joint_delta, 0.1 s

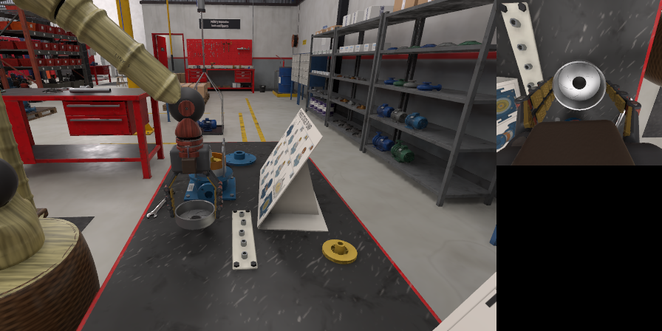R joints -4 -2 28 108 0 47 97, 491 34 58, 1 0 -100, -100 5 -1, 104. Torso joints 48. Camera 552 -614 435, 11 93 -36, 99 -12 1

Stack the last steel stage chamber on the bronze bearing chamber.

R481482465480499574519494
